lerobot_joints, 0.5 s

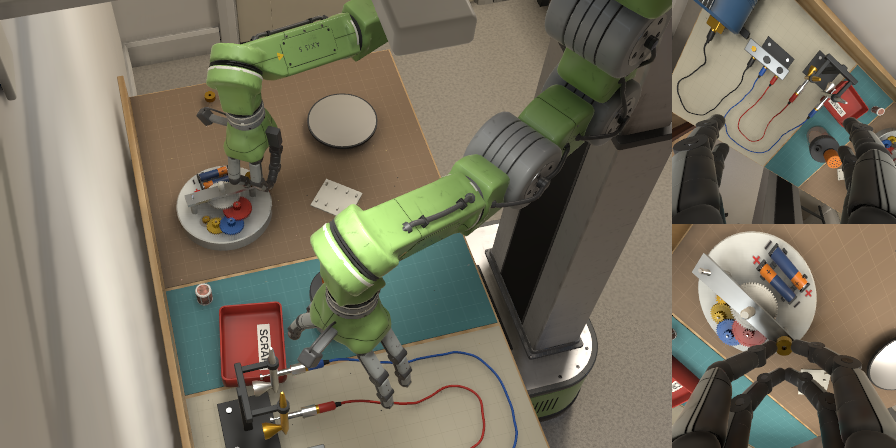R joints -20 -1 48 55 136 132 -80, 485 -25 85, -7 6 -100, -60 -80 0, 13, tips 18 -14 146, 18 15 146, -18 6 147, -18 -5 147. L joints 30 -9 93 34 108 162 -156, 455 414 271, 0 0 -100, 60 -80 0, 126, tips 18 74 147, 18 -74 147, -18 -74 147, -18 74 147. Torso joints 780. Base. Camera 616 910 1347, -15 -54 -83, -97 26 1
{"right_j1.pos": -20.4, "right_j2.pos": -1.2, "right_j3.pos": 47.9, "right_j4.pos": 55.4, "right_j5.pos": 136.4, "right_j6.pos": 132.2, "right_j7.pos": -79.8, "right_grip.pos": 11, "right_thumb_x.pos": 18.2, "right_thumb_y.pos": -14.1, "right_thumb_z.pos": 146.2, "right_index_x.pos": 18.4, "right_index_y.pos": 15.3, "right_index_z.pos": 146.2, "right_middle_x.pos": -18.4, "right_middle_y.pos": 5.8, "right_middle_z.pos": 146.7, "right_ring_x.pos": -18.4, "right_ring_y.pos": -4.7, "right_ring_z.pos": 146.7, "left_j1.pos": 30.2, "left_j2.pos": -9.3, "left_j3.pos": 92.5, "left_j4.pos": 34.4, "left_j5.pos": 107.6, "left_j6.pos": 162.3, "left_j7.pos": -156.2, "left_grip.pos": 100, "left_thumb_x.pos": 18.4, "left_thumb_y.pos": 74.0, "left_thumb_z.pos": 146.6, "left_index_x.pos": 18.4, "left_index_y.pos": -74.1, "left_index_z.pos": 146.5, "left_middle_x.pos": -18.4, "left_middle_y.pos": -74.1, "left_middle_z.pos": 146.5, "left_ring_x.pos": -18.4, "left_ring_y.pos": 74.1, "left_ring_z.pos": 146.5, "t1.pos": 780.3, "forward.pos": 0.0, "left.pos": 0.0, "turn_left.pos": 0.0}

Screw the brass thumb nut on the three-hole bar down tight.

{"right_j1.pos": -20.6, "right_j2.pos": 2.4, "right_j3.pos": 36.8, "right_j4.pos": 66.4, "right_j5.pos": 138.3, "right_j6.pos": 128.9, "right_j7.pos": -12.7, "right_grip.pos": 0, "right_thumb_x.pos": 18.3, "right_thumb_y.pos": -2.3, "right_thumb_z.pos": 141.1, "right_index_x.pos": 18.4, "right_index_y.pos": -2.1, "right_index_z.pos": 138.5, "right_middle_x.pos": -18.4, "right_middle_y.pos": -13.2, "right_middle_z.pos": 137.1, "right_ring_x.pos": -18.4, "right_ring_y.pos": 14.8, "right_ring_z.pos": 136.4, "left_j1.pos": 30.3, "left_j2.pos": -9.3, "left_j3.pos": 92.5, "left_j4.pos": 34.4, "left_j5.pos": 107.6, "left_j6.pos": 162.3, "left_j7.pos": -156.2, "left_grip.pos": 100, "left_thumb_x.pos": 18.4, "left_thumb_y.pos": 74.0, "left_thumb_z.pos": 146.6, "left_index_x.pos": 18.4, "left_index_y.pos": -74.1, "left_index_z.pos": 146.5, "left_middle_x.pos": -18.4, "left_middle_y.pos": -74.1, "left_middle_z.pos": 146.5, "left_ring_x.pos": -18.4, "left_ring_y.pos": 74.1, "left_ring_z.pos": 146.5, "t1.pos": 780.3, "forward.pos": 0.1, "left.pos": 0.0, "turn_left.pos": 0.0}
